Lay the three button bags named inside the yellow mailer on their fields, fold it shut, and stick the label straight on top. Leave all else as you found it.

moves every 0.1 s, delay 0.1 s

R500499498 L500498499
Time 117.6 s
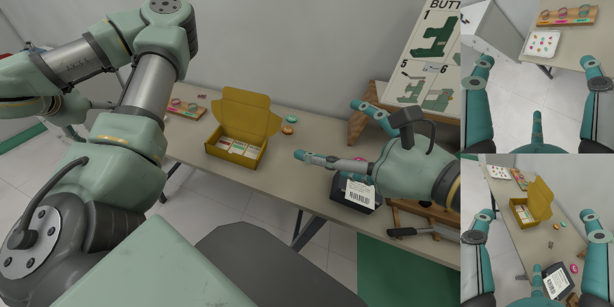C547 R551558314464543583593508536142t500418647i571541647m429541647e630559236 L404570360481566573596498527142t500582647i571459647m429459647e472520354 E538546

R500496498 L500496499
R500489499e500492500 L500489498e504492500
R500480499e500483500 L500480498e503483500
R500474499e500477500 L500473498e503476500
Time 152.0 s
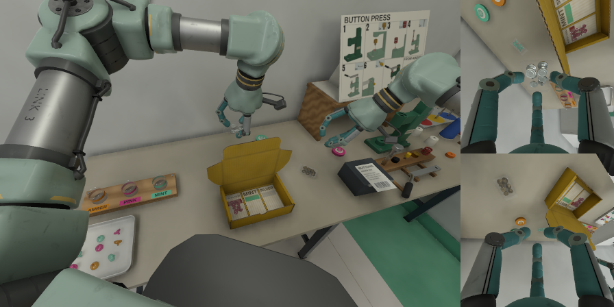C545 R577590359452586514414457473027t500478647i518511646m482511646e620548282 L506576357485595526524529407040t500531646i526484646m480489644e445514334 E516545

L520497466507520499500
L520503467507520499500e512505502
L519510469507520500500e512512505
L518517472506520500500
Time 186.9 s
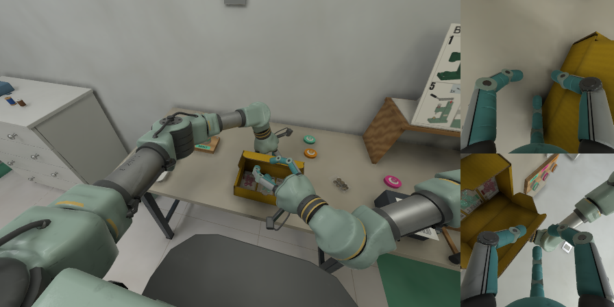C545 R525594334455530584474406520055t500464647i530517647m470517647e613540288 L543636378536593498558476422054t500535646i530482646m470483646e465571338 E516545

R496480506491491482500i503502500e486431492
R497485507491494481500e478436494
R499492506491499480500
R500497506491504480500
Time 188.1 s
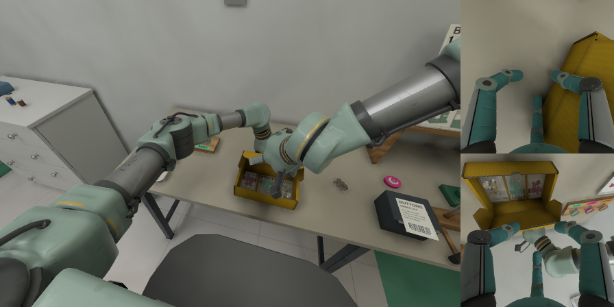C545 R529592341495582557432456558065t500459646i535520647m464521647e579496288 L543636378536593498558476422054t500535646i530482646m470483646e465571338 E516545

R506507508480503489500e489513514
R506507507481502491500
R504504504487501494500
R501502501493500497500
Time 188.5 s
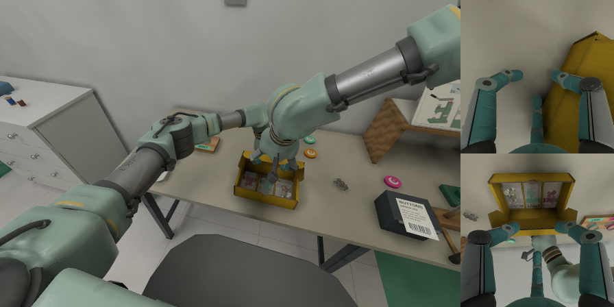C545 R532595344508593536430479568065t500459646i535520647m464521647e575499292 L543636378536593498558476422054t500535646i530482646m470483646e465571338 E516545

hold
hold
hold
hold
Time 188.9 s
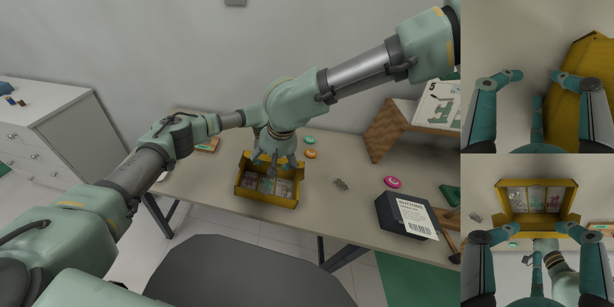C545 R532596344509594533430483569065t500459646i535520647m464521647e574500293 L543636378536593498558476422054t500535646i530482646m470483646e465571338 E516545

hold
hold
L501499498
hold
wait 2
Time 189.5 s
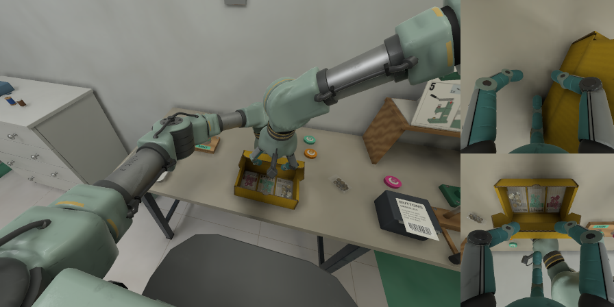C545 R532596344509594533430483569065t500459646i535520647m464521647e574500293 L543637377536593498558476422054t500535646i530482646m470483646e465571338 E516545

R502496504499500500500
R504493509498500501500
R505493513496500501500
R505496512496500501500
R503501508497500501500
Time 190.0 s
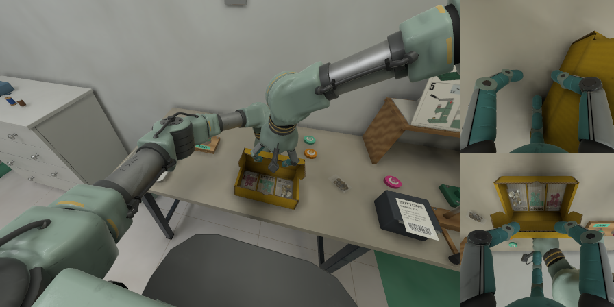C545 R533594348509595529430485570066t500459646i535520647m464521647e576502294 L543637378536593498558476422054t500535646i530482646m470482646e465571338 E516545

R502504504
R499509497
R498513492500500500500
R496517485
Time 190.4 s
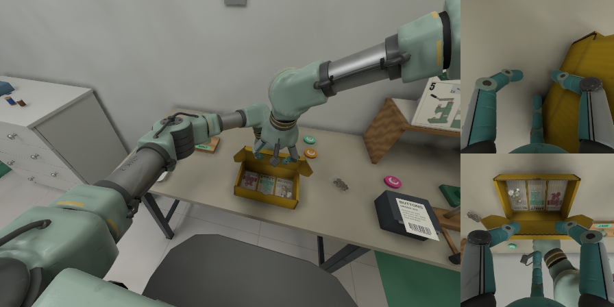C545 R533596349508596528430486570066t500459646i535520647m464521647e576504295 L543637377536593498558476422054t500535646i530482646m470482646e465571338 E516545

R495520481499500500500 L499498499
R494522479
R495524480
R496528484500500500500e498517510
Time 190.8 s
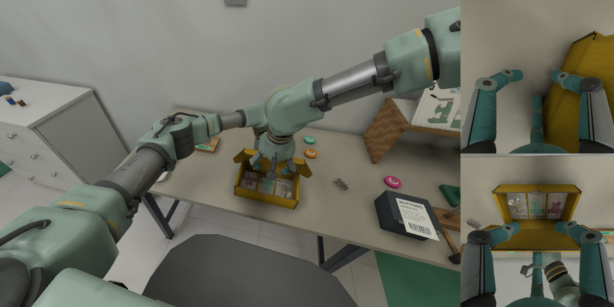C545 R532603343508596528430486570066t500459646i535520647m463521646e575505296 L543636378536593498558476422054t500535646i530482646m470482646e465571338 E516545

R498533489501500500500m503499501e503528514
R500540494503500499500m508497502e505537518
R502545497504500498500m513495504e505543520
R501499503497500501500t500498500i502501500e501499499
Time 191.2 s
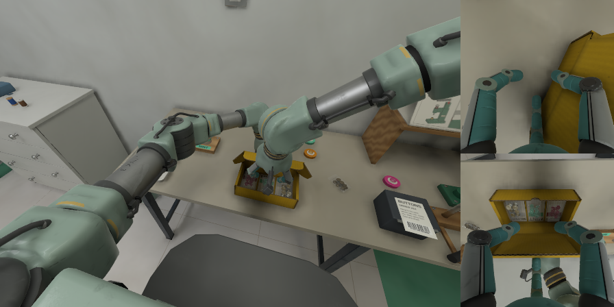C545 R531607342509593537429480568074t500459646i535520647m452525642e575508300 L544636379536593498558476422054t500535646i530482646m471481646e466572340 E516545

R501499503497500501500m520493508e500499499 L500502502m498502500
Rt500498500m523490506 Lm498503500
Rm518493502
Rm517496502 Lm500500501
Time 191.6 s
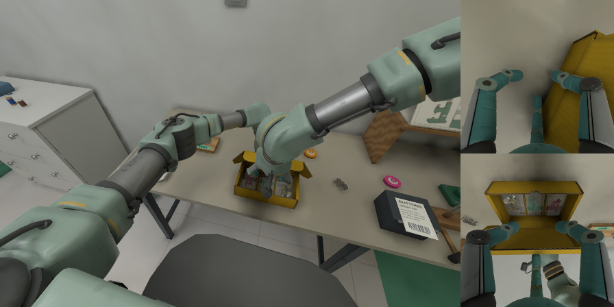C545 R531606342511589544429476566071t500457646i537521647m459521647e573506298 L543637378536593498558476422054t500535646i530482646m469483646e466572338 E516545

R500508497m517496501 Lm500499500
R500508498m518496500 Lm500499500
R500507498m519496498
R500506498
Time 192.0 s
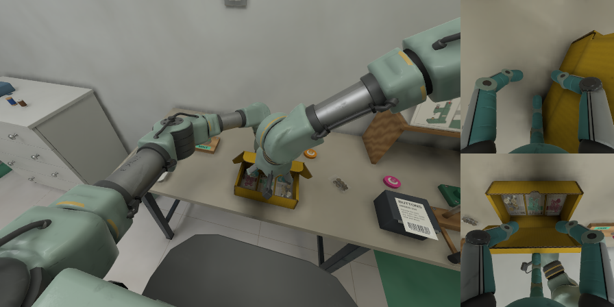C545 R531605342511589543429476566071t500457646i537521647m460521649e574506298 L543637378536593498558476422054t500535646i530482646m470483647e466572338 E516545

Rm518496497
R499505497m518497497
R499504496
R499503496m517497497
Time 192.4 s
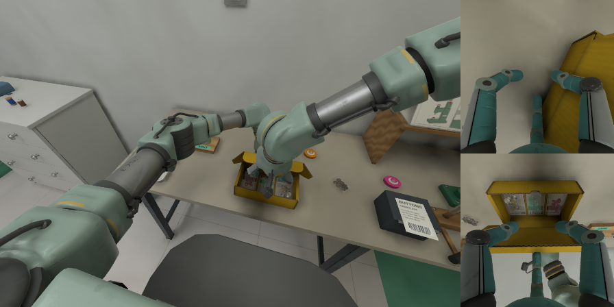C545 R531605342511590542429477567070t500457646i537521647m462521648e574506297 L543637378536593498558476422054t500535646i530482646m470482647e465571338 E516545

R499502497
R499502497m516496496
hold
Rm512496497
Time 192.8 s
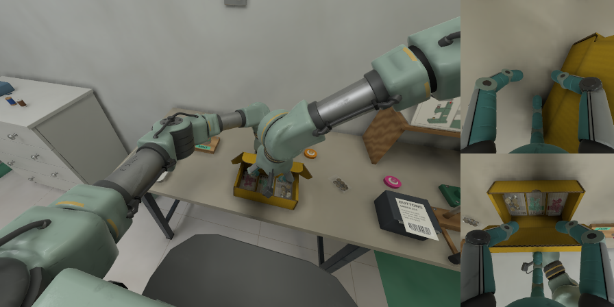C545 R531605342510590541429478567068t500457646i537521647m466522647e574506297 L543637378536593498558476422054t500535646i530482646m470482647e465571338 E516545

Rm510496498
Rm508496499
Rm507496499
Rm506496500
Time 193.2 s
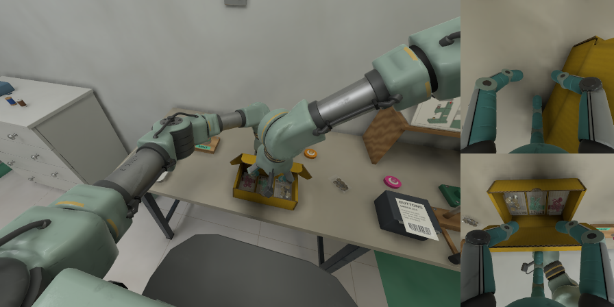C545 R531605342510591541429478567067t500457646i537521647m468521646e574506297 L543637378536593498558476422054t500535646i530482646m470482647e465571338 E516545

Rm505497500
Rm504497500
Rm504497500
Rm503497500
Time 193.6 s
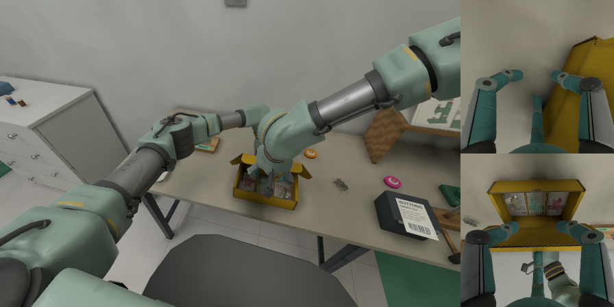C545 R531605341510591541429478567067t500457646i537521647m467521646e574506297 L543637378536593498558476422054t500535646i530482646m470482647e465571338 E516545

Rm502497500
Rm501497500
R501501498m500497501 L500498499t500498500i498501500m502501500
R501491498 L500493502t500495500i496502500m504503500
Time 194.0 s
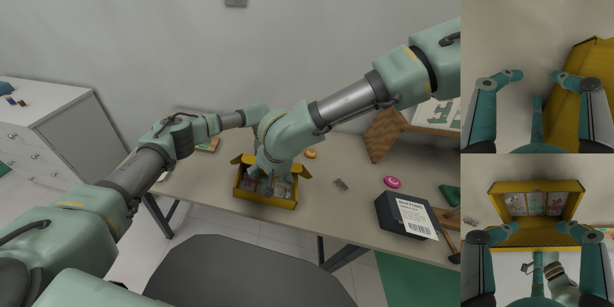C545 R531605341510591541429478567067t500457646i537521647m467521646e575506297 L543637378536593498558476422054t500535646i530482646m470482647e466571338 E516545

R501478497t500502500i498499500 L500487505m504503500
R502462493499501502500t500505500i495498500m500499500 L493479506499498498500t500496500i496502500m505503500
R503450487498502504500 L484474503498495496500t500496500i496502500m505502500
R509451478497503509500t500505500i495497500m499501500 L472473501496492493500t500496500i496502500m505502500
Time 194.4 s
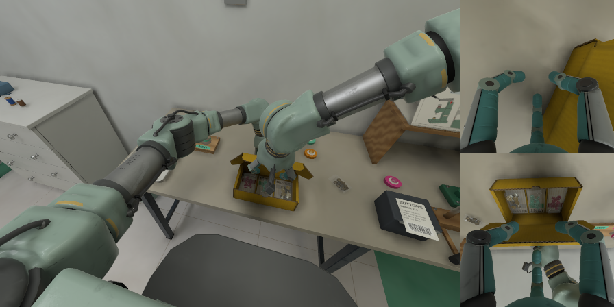C545 R531599340509591539429478567064t500459646i535520647m466519647e576501293 L543633379536593498558476422044t500530646i527484646m474485647e465569338 E516545

R513458471495504514500t500505500i495497500 L466473499495491492500t500496500i496503500m505502500
R520472471494506518500t500505500i495497500 L463476500493490491500t500496500i496503500m504503500
R524484475494506519500t500505500i495497500 L465477500492490492500t500496500i496502500m504503500
R527496484494506520500t500505500i495497500 L466480501491490492500t500496500i496502500m504503500
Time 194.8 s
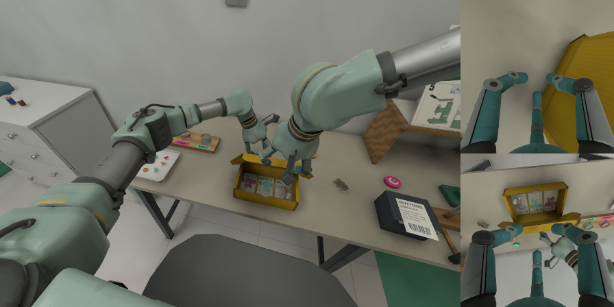C545 R536583331495594534438470573055t500466646i529517647m466520647e596495279 L531623380546589497564464432032t500524646i521488646m480488647e445567340 E516545

R529505493494506520500t500505500i495497500 L467482501491491492500t500496500i496502500m505503500
R531512502494507519500t500505500i495497500 L468485499491491492500t500496500i496502500m505503500
R532517507494507519500t500505500i495497500 L468488496490491493500t500496500i496502500m505503500
R532520512494506519500t500505500i495497500 L469490493490491493500t500496500i496503500m505503500
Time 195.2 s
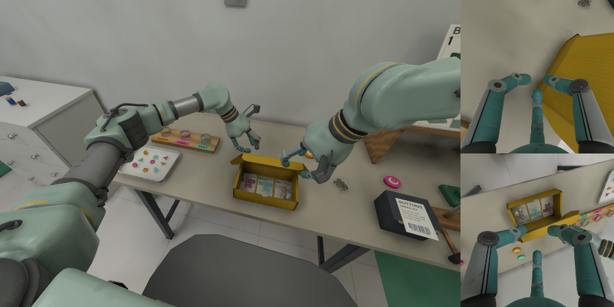C545 R546585329474592528453462580046t500473646i523513647m466520647e616509272 L519617380555583493567451445021t500519646i517490646m485492647e430567338 E516545

R533522515494506519500t500505500i495497500 L470491491489492493500t500496500i496503500m505503500
R534524517495507519500t500505500i495497500 L472493489489492492500t500496500i496503500m505503499
R534525517495507519500t500505500i495497500 L473493488489492492500t500496500i496502500m505503499
R532526517495507520500t500505500i495497500 L475495486490491493500t500496500i496502500m505503500
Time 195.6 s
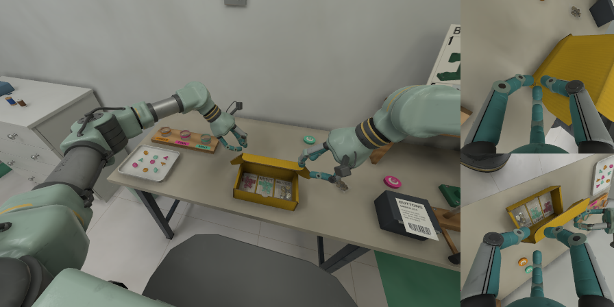C545 R557593334454586524469459586037t500479646i517510647m466520647e629528266 L508614377564576489567438460009t500514646i512493647m491495647e418568334 E516545

R529527518495507520500t500505500i495497500 L477495484490491493500t500496500i495502500m504502500
R526530518495507519500t500505500i495497500 L480496482490491493500t500496500i495503500m503502500
R523531517495506519500t500505500i495497500 L482498481489492492500t500495500i495503500
R519530515496506518500t500505500i495497499e500552503 L485498481490492492500t500495500i495503499
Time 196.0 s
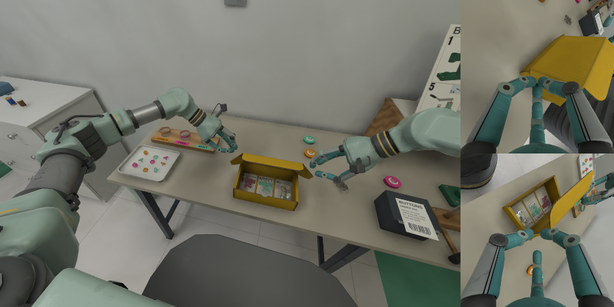C545 R566602340438575523485460590030t500485646i512507647m466520647e633542264 L501613373571570488566429474001t500510647i508495647m494497647e409570330 E516545

R516528513496506516500t500505500i495497499e498549502 L487498482491492493500t500498499i496502498m504502498
R510519509498504511500t500505500i495497500e496536504 L491497487494495496500t500495497i493504496m507504496
R505510504t500505500 L495498492497498498500
R501501501500501502500t500505500i497498500 Lt500495498
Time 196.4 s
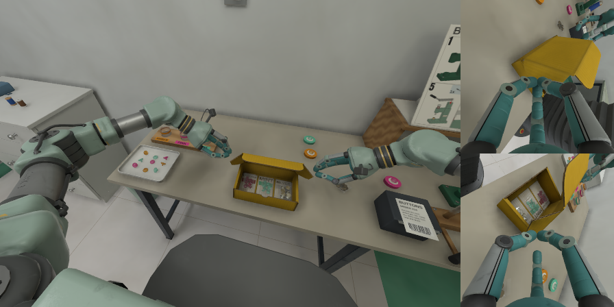C545 R572613346425562524499463593021t500491647i506504647m466520647e633560265 L496612367577562487561422489000t500508647i507496647m494497648e400572324 E516545

Rt500504498i494496497m506497499
Rt500503499i498498499m502499500
Rt500503499m504497500
Rm504498500
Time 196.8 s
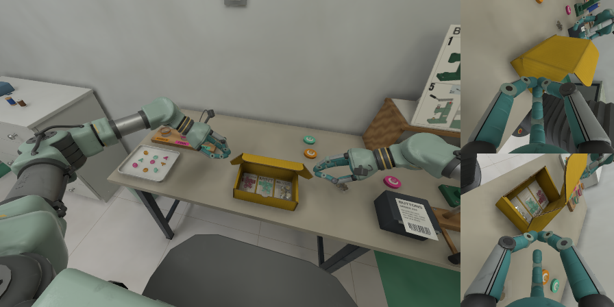C545 R573613346425561525500463593017t500493647i505505648m469518647e633560264 L496612366578562487561421489000t500508647i507496647m494497647e400572324 E516545

Rm504497500 L500499499t500496498
Rm504498500
Rm504498500 Li494504497
Rm504498500
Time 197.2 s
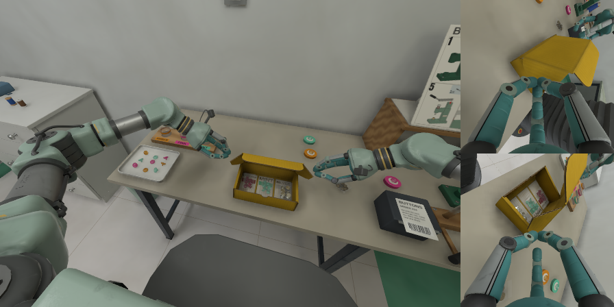C545 R573613346425561525500463593014t500493647i505505648m473515647e633560264 L496612366578562487561421489000t500508647i507496647m494497647e400572324 E516545

Rm504498500
R499499498m504498500
R496500496m504498500 L502500496
R494501495m504497500e499506501 L504501493m506503497
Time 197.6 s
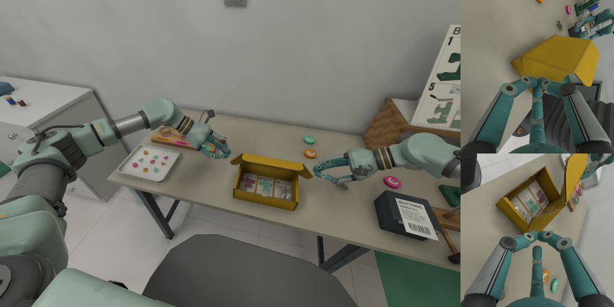C545 R572613346425561525500463593010t500493647i505505648m478513647e633560264 L496612366578562487561421489000t500508647i507496648m494497647e400572324 E516545

R492501494t500502499m504497500e500508498 L506502490
R492501493m504497500e500508498 L506501490i495503497
R492501493m504498500e499506501 L505502490t500497498
R492502493m505498500 L505501491
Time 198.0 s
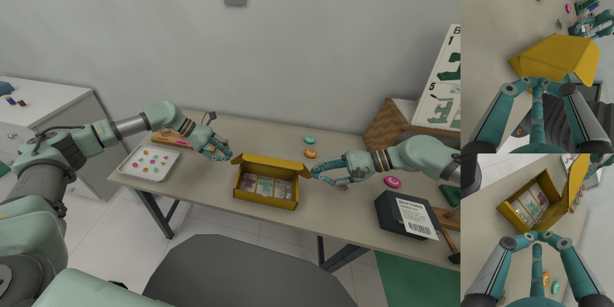C545 R570614344425562525500463593007t500493647i505505648m482510647e634562263 L498613363578562487561421489000t500508647i507496648m494497648e400572324 E516545

R491501494m505498500 L505502491
R491501496m505497500 L506501491
R490500497m505497500 L507501491m505503497
R489500498m505497500 L508501492
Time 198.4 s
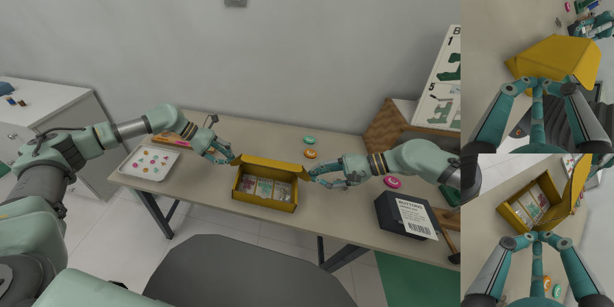C545 R567615342425562525500463593002t500493647i505505648m488507647e634563263 L500614361578562487561421489000t500508647i507497647m494497647e400573324 E516545

R489499498m505497500 L509500493
R489499499m505497500 L509499493
R490499499m506497499 L509499494i495503497
R490500499t500504498i494496496m505497497 L509500494
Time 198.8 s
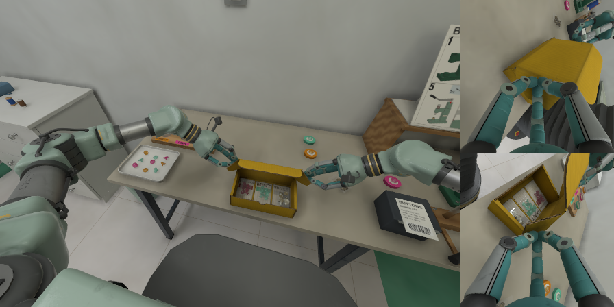C545 R563615342425561525500463593000t500493647i506505648m492505648e633563264 L503615358578562487561421489000t500509647i507497647m494497647e401573324 E516545

R491501498t500505497i494495496m505497496 L509500494
R492501499 L507501495
R494500499 L504500496i496503497
R497499499i494496496
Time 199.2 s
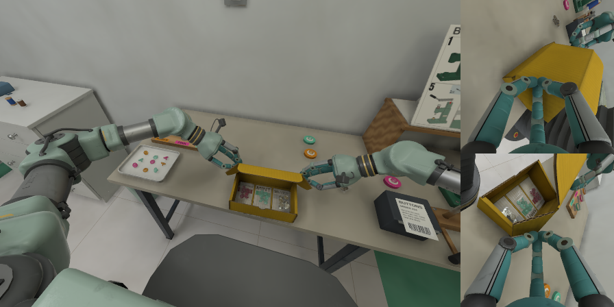C545 R560616342425561525500463593000t500494647i505504648m492504647e632563265 L506615357578562487561421489000t500509647i507497647m494497647e402574325 E516545

Lm504503497
Rt500504498
Ri495496497
R502497499 L499497500t500497498
R508493501501499499500i495497497 L494493505501500500500
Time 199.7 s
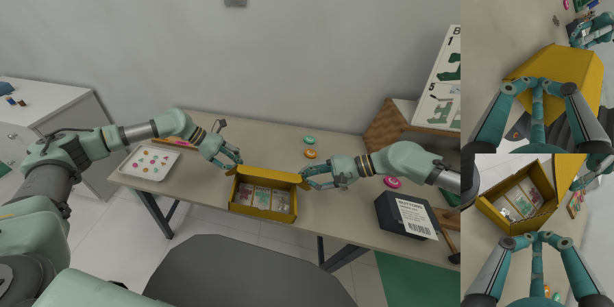C545 R560616342425562525500463593000t500493647i505505647m492504647e632563265 L507615357578562487561421489000t500509647i507497647m494497647e402574325 E516545

R513489503503498498500 L488488508504502500500
R514486500507495495500 L485485506510505501500
R512485495512492492500t500503498 L484485499515508502500m504502497
R509486491515490490500t500497499i501500499m500500499 L486486493519510503500t500502499i502499499m498499499
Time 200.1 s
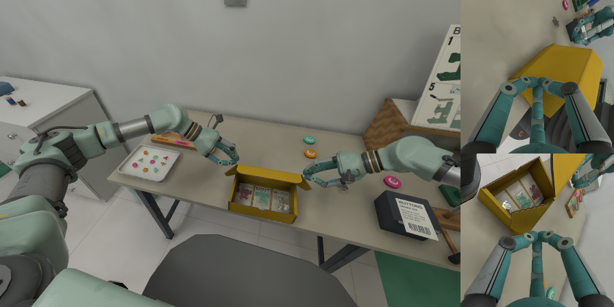C545 R564612342427564525493456590000t500493647i505505647m492504647e634561263 L502611359576564489561424478000t500509646i507497647m494497647e399571324 E516545

R506488489515489489500t500487500i511506500m492505500 L487487490519511503500t500511500i510494500m489494500
R504489488515489489500t500482500i516509500m488507500 L488488489520511503500t500516500i515491500m484491500
R504490488515489490500i514508500m488507500 L489489489519511502500
R503491488516490490500m493504500e506494488 L489490488520510502500
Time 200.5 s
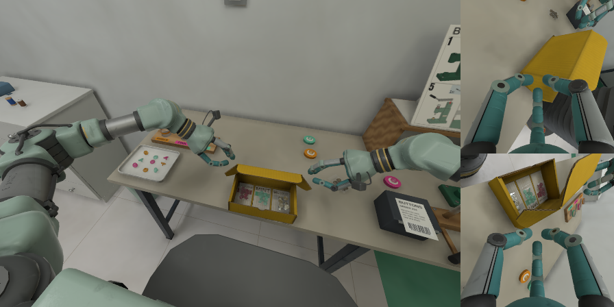C545 R567608339432568528475442578027t500477647i518512647m483510646e636558259 L497607356573568496558434452028t500523646i519490646m481490646e394568321 E516545

R503491488516490490500t500498500i503501500e506492488 L490490487520510502500i503498500m497498500
R501491487515490490500e505495489 L491491486520511503500
R501492487515489490500t500501500e505496489 L492493486519511503500t500499500
R499493487515489489500e504498490 L494494486519511503500i499500500m501500500e490494493
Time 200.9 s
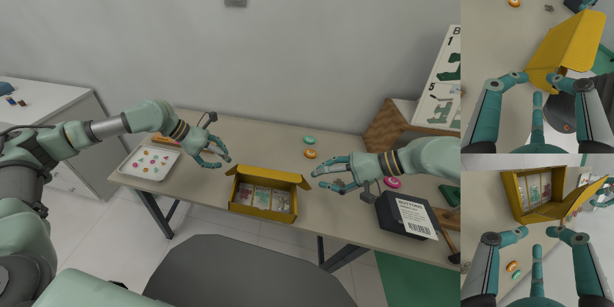C545 R568606335436570533460434563033t500475647i521513647m480512646e638556255 L494605352571570502553449433034t500525646i522488646m478488646e390567318 E516545

R499494488515489489500i499499500 L495495486519510503500e491496493
R497493488515490489500 L496495485520510503500
R497495487515490490500 L497498485520510502500
R496496487516490490500 L498499486520511502500
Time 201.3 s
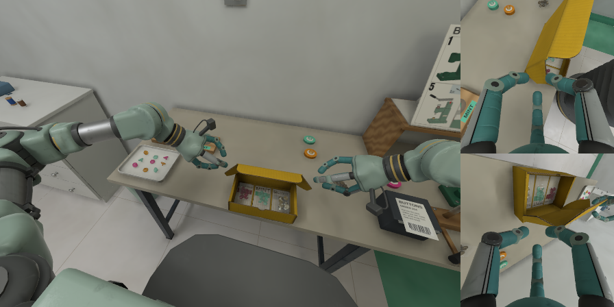C545 R567604331442571539441430541032t500476647i520512647m480512646e640555249 L492603347569571512544472414032t500524646i521488646m479488646e386565315 E516545

R495497488515489490500 L499500487519511503500
R494499490515489490500 L501502488519510503500
R493500491515489490500 L502504490520510503500
R493502492516490489500 L502505491520510503500
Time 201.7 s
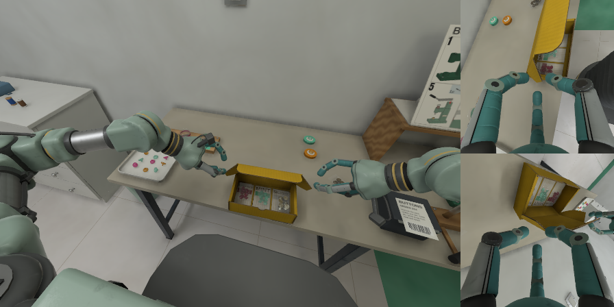C545 R565604328445570545429433519031t500476647i520512647m480512646e641556246 L492604343569570520532496405032t500524646i521488646m479488646e384567312 E516545

R493502493516490489500 L502505491518510503500
R492503494515490489500 L501503493512507502500
R492503495514491491500
R495502497509494494500 L500499499
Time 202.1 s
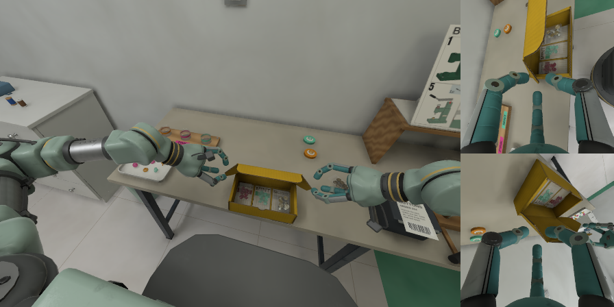C545 R563605326449568552419441497031t500476647i520512647m480512646e642558245 L493606341569568526523513404032t500524646i521488646m479488646e384569311 E516545

hold
R499499499501499499500
hold
hold
R499503502501500501500 L502503502500500498500
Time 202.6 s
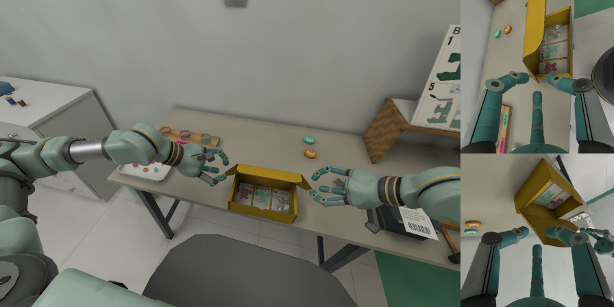C545 R562605326449568553418444492031t500476647i520512647m480512646e642559244 L493606342569568526523513404032t500524646i521488646m479488646e384569311 E516545

R498507507502500502500 L504507506501500497500
R498510510 L506510509501500497500
R497510511501500502500 L507510509501500498500
R497509512 L508509509
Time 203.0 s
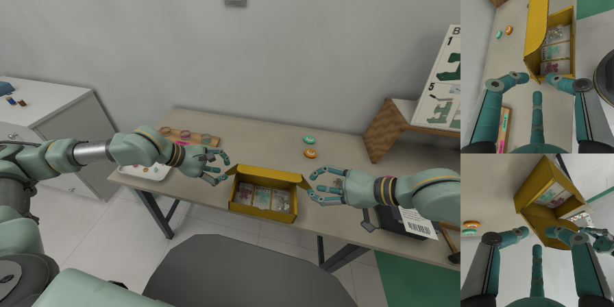C545 R562608329448566554419442491031t500476647i520512647m480512646e641562246 L495608344571565526524513404032t500524646i521488646m479488646e385571312 E516545

R496509512 L509508508
R496507511 L509507508
R496506510t500504500i496497500m503498500 L508507508t500497500i497502500m503501500
R497504506t500505500i495497500m504498500 L505504505t500496500i496502500m504502500
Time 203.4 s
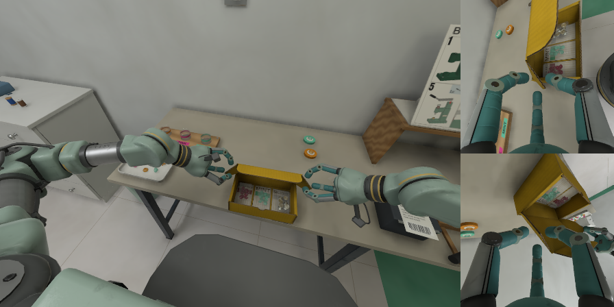C545 R561611333447565554419442491031t500476647i520512647m480512646e639564250 L498612347571565526524513404032t500524646i521488646m479488646e388574314 E516545

R498502502t500505500i495497500m504498500 L503501501t500496500i496502500m504502500
Rt500505500i495497500m504498500 L501499498t500496500i496502500m504502500
R498499497t500505500i495497500m504498500 L501499497t500496500i496502500m504502500
Rt500505500i495497500m504498500 Lt500496500i496502500m504502500
